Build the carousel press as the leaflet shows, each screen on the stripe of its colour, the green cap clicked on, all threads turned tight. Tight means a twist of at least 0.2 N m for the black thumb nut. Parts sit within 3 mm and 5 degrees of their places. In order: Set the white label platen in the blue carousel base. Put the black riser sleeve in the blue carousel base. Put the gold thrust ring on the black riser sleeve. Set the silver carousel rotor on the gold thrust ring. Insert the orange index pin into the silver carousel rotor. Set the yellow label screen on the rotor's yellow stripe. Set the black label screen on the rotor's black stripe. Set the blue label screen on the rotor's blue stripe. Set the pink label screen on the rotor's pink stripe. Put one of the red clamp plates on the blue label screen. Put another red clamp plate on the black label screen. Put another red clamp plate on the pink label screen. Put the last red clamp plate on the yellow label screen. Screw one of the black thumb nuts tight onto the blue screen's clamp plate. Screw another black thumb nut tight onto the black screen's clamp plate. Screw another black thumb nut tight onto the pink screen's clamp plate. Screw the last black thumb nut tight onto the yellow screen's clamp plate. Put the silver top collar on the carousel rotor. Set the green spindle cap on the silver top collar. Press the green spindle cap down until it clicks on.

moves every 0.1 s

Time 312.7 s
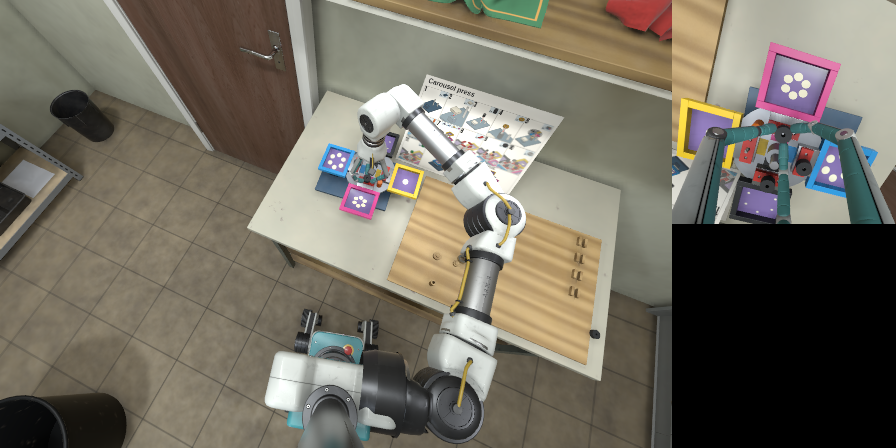C570 R521714371501600500416501555024t500480699i516509699m484509699e583653309

R500498497500444500500t500497500i502500500m498501500
R500499498500430500500t500499500
R499499499500425500500i503502500m498501500
R499499499499423500500t500499500m498502500
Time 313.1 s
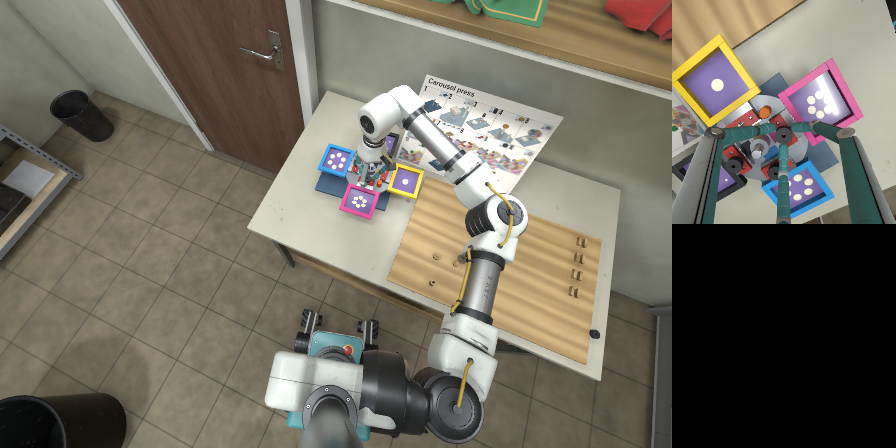C570 R521714371501600500403501477030t500479699i519510699m481510699e584652308

R499499499499422500500i502502500
R499499499499422500500t500498501
R498499499500422500500m499501501
R498498499500422500500i501501501
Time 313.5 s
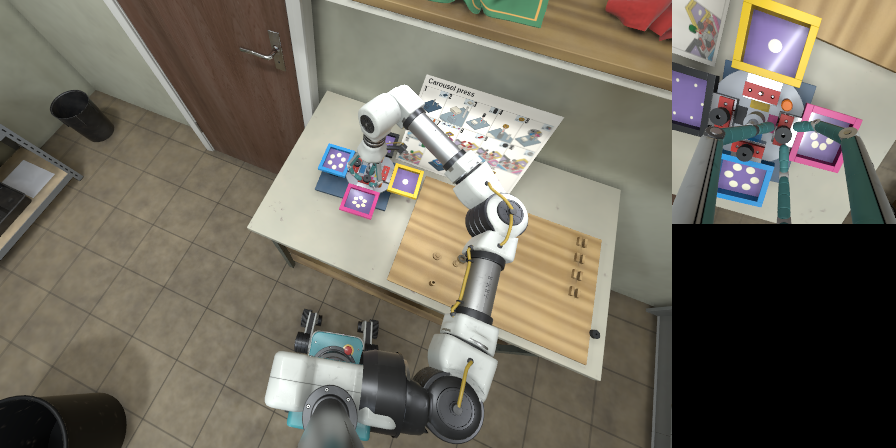C570 R521714370501600500456500410034t500476700i520511699m480512699e583652308

R498498499500422500500
R499499499499422500500
R499499499499422500500
R499499499499421500500
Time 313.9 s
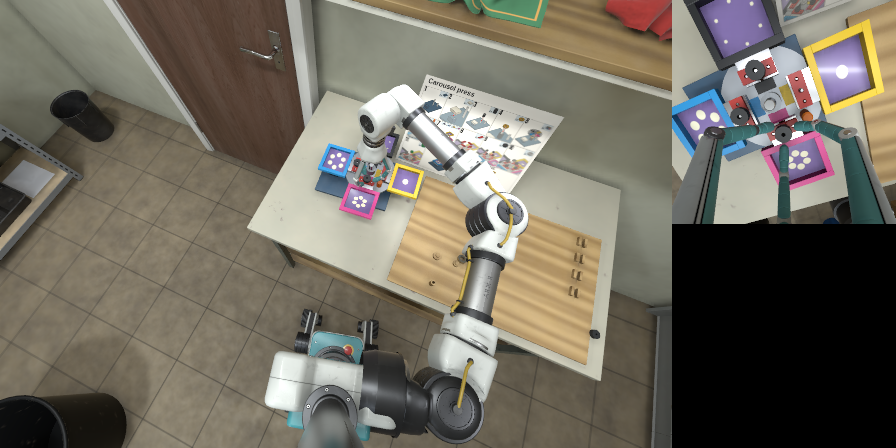C570 R521714370501600499531499405035t500476700i521512700m479512700e583652308

R499499499500421500500
R499499499500422500500
R499499499500422500500
R499499499499422500500
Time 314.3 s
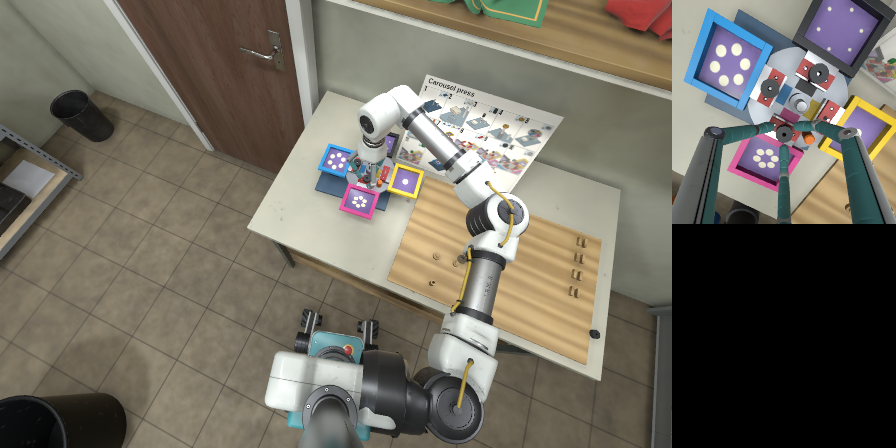C570 R521714370501600500597499475035t500476700i521512700m479512700e583651308

R499499499499422500500
R499499499499422500500
R499499499499422500500
R499498499499422500500
